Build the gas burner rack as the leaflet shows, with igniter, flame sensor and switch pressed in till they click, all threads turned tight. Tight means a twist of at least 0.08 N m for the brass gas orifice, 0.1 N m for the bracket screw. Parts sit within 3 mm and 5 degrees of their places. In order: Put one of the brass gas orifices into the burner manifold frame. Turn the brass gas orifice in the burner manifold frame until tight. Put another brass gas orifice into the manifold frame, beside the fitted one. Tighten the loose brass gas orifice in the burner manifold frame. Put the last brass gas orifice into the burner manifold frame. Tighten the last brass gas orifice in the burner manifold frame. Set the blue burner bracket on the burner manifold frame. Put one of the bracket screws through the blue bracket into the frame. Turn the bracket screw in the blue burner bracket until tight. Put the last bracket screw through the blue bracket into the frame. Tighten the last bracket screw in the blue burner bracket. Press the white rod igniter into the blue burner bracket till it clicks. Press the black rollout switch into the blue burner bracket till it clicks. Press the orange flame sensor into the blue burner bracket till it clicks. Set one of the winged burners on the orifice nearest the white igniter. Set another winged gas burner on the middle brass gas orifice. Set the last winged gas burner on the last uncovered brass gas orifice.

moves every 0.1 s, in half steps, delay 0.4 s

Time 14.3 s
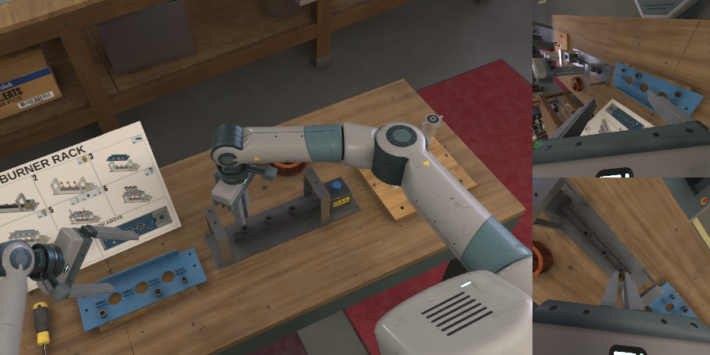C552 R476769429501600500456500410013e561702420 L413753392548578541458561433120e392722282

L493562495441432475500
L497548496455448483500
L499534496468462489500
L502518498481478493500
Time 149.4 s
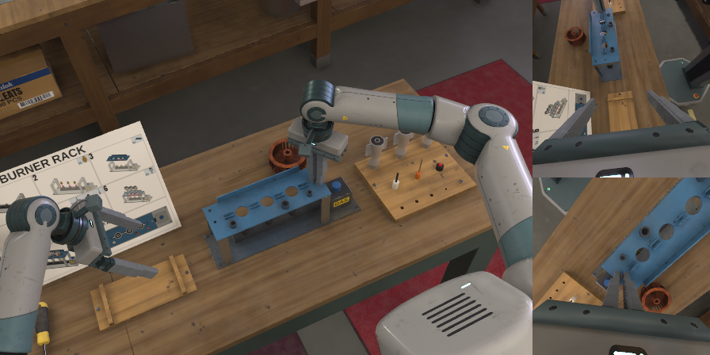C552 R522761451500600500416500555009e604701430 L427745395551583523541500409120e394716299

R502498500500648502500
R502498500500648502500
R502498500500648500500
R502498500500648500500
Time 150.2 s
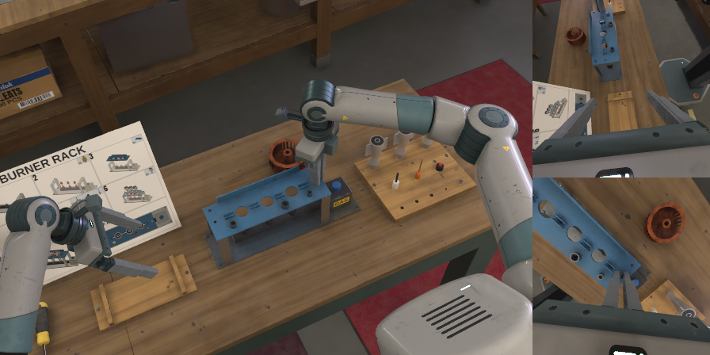C552 R522761450500600500559500581009e604702430 L427745395551583523541500409120e394717299

R502498498500648502500
R502498498500648500500
R502498500500648500500
R502498500500648500500
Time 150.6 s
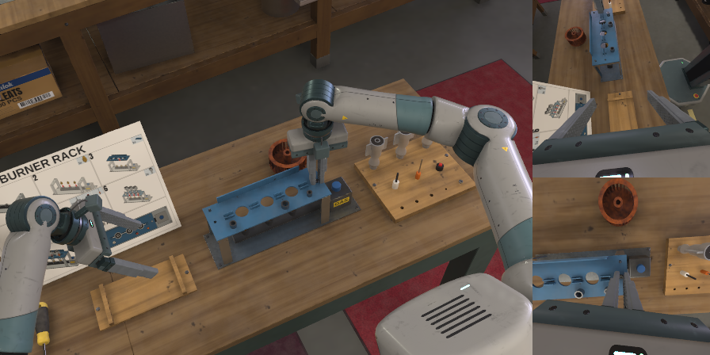C552 R522761451500600500599500511009e604702430 L427745395551583523541500409120e394717299

R502498500500648500500
R502498500500624500500
R502498498500580500500
hold
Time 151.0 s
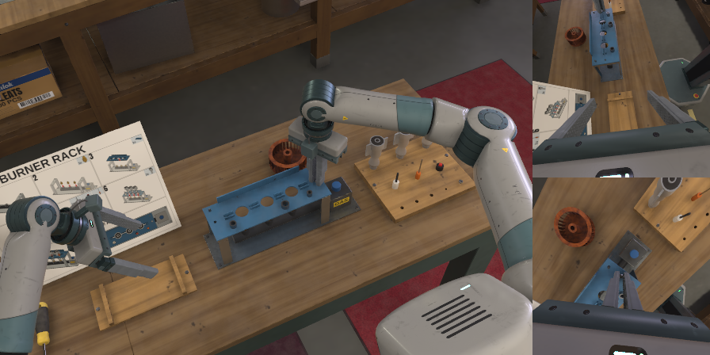C552 R522761450500600500575500434009e604703430 L427745395551583523541500409120e394717299

hold
hold
hold
R502498500500500500510
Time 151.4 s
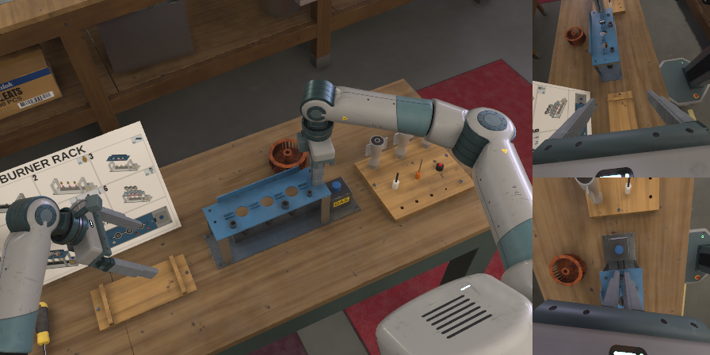C552 R522761451500600500514500401009e604704430 L427745395551583523541500409120e394717299

R502498500500500500508
hold
hold
hold
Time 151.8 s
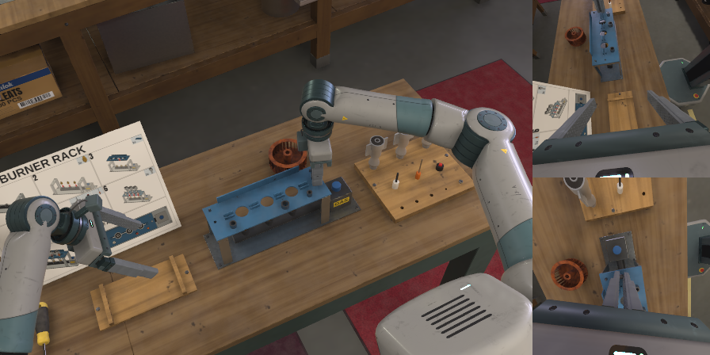C552 R522761451500600500508500400009e604704430 L427745395551583523541500409120e394717299

hold
R504472497500486502500
R512448496500468502500
R545434489500444500500
R586442478502426500500
R627464471500412500500
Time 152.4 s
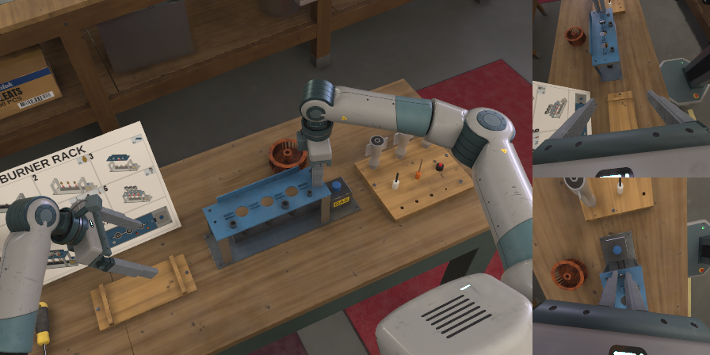C552 R522761451500600500508500400017e604704430 L427745395551583523541500409120e394717299

R653484471500408500505
R667504481500404500500e654504475
R672516497500404498500
R671526517500404498500
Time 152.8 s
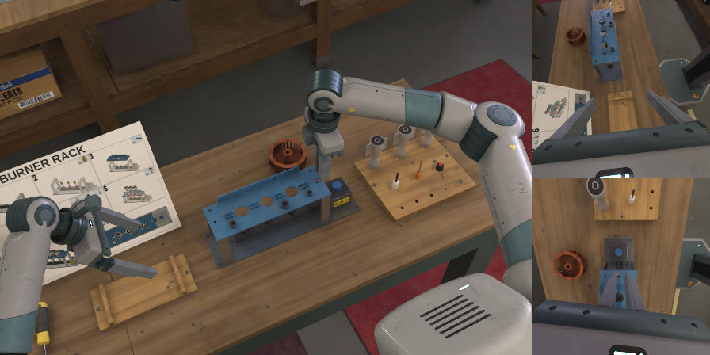C552 R527753449500600500533500406017e609700430 L427745395551583523541500409120e394717299

R667532532498406498500
R665536542498406498500
R662538549500406498500
R662540551500406500500
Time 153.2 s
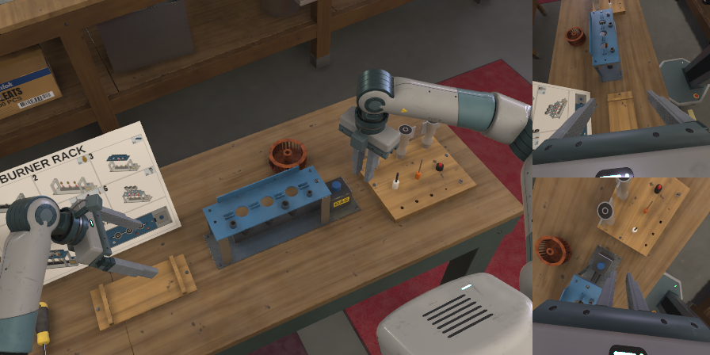C552 R552752446499600501577501436022e634700426 L427745395551583523541500409120e394716299

R662540551500406500500
R660540551500406500500e586504442
R654544548502406500500
R628560540502408500500
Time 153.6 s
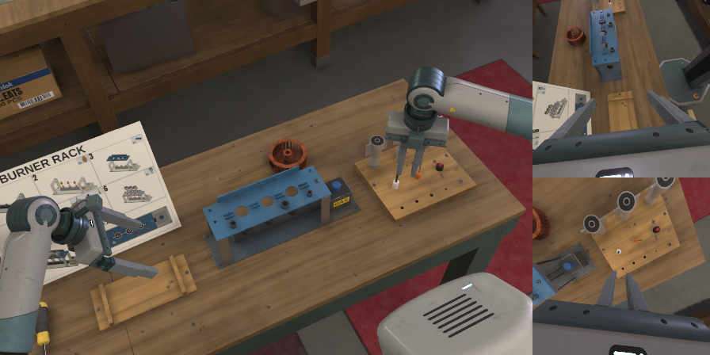C552 R579757453500600500599500484022e656703417 L427745395551583523541500409120e394716299

R596574529502416498500
R557572517502432498500
R530560509502452498500
R512536502502472500500
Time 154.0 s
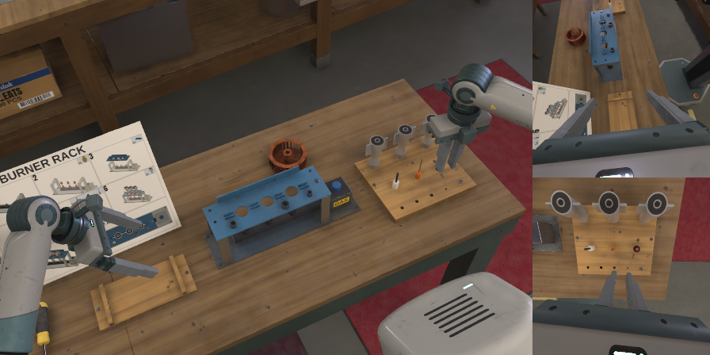C552 R605764461499600500593501536022e671704407 L427745395551583523541500409120e394716299

hold
R500504498
hold
hold
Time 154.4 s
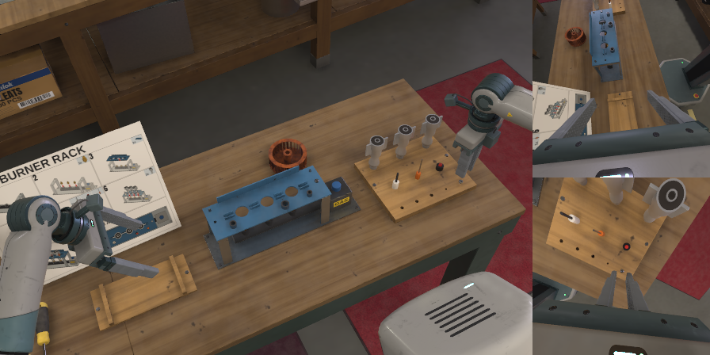C552 R618776465500600500571500570022e676707403 L427745396551583523541500409120e394716299

R500498498
hold
hold
R499496496
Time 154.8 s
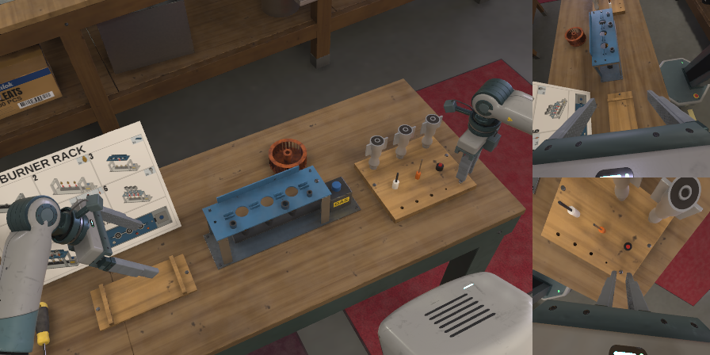C552 R618778466500600500567500574022e677708403 L427745395551583523541500409120e394716299

hold
R498498498
hold
hold
R500498498
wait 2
R500516498
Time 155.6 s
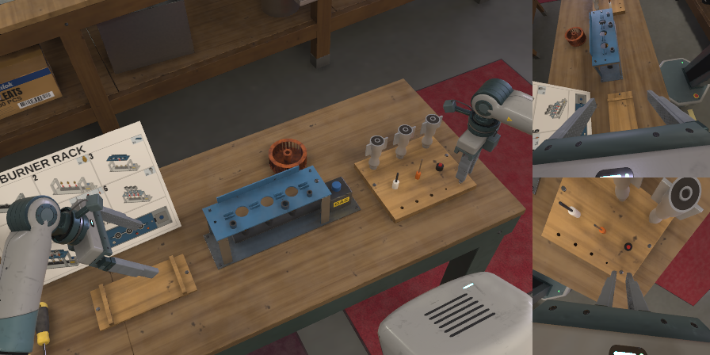C552 R618778466500600500567500574022e676708403 L427745395551583523541500409120e394716299

R500534498
R500544498
R500540498
R500526498
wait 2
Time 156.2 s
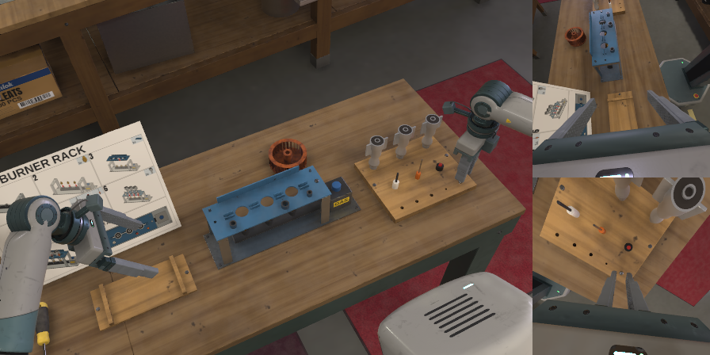C552 R618781465500600500567500574022e676708403 L427745395551583523541500409120e394716299

hold
R500498498500500500478
hold
hold
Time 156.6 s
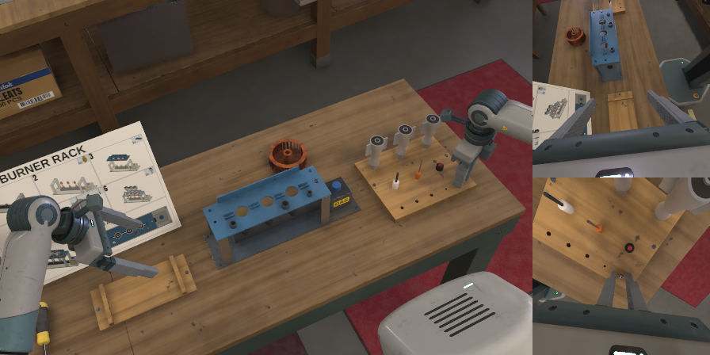C552 R618786466500600500567500574022e676710403 L427745395551583523541500409120e394716299

hold
hold
hold
R500472498500486500500
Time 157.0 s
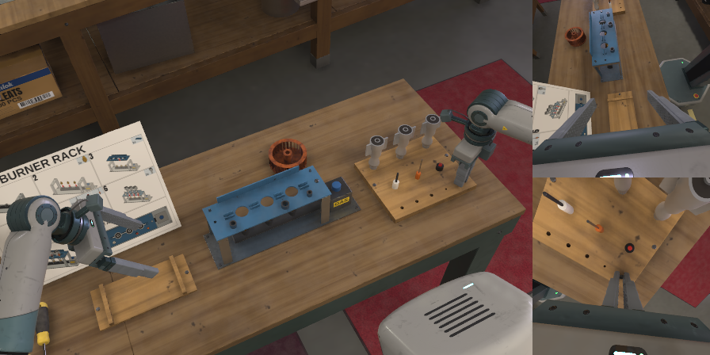C552 R618786466500600500567500574010e676710403 L427745395551583523541500409120e394716299

R497444496500470500500
R481410493500446500500
R457392485500428500500
R419394473500416500500e461470535
R387406464500410498500e441474548
R363420457500410498500e426476557
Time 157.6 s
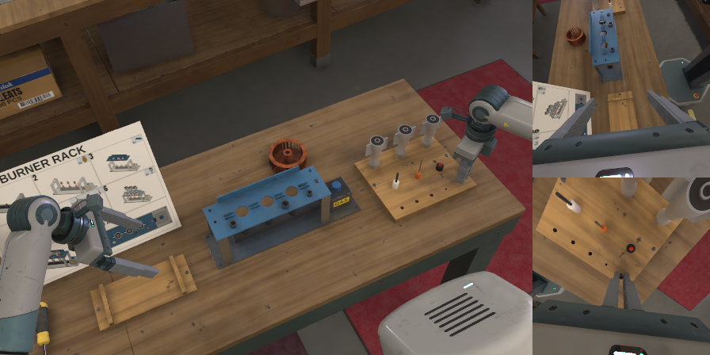C552 R618781466500600500560500580010e676709403 L427745396551583523541500409120e394716299

R355428457500410498500e415476560
R351432455500410500500
R349436454498408500500
R346446452498408500500
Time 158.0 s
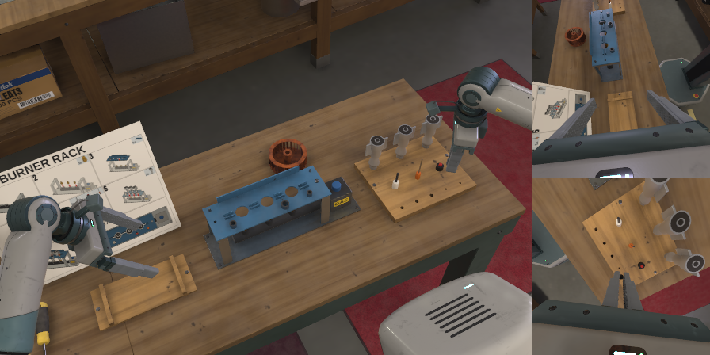C552 R604765461500600500517500599010e672705407 L427745395551583523541500409120e394716299

R344454452498408500500
R340466453500408500500
R340474453500408502500
R338484453500410502500
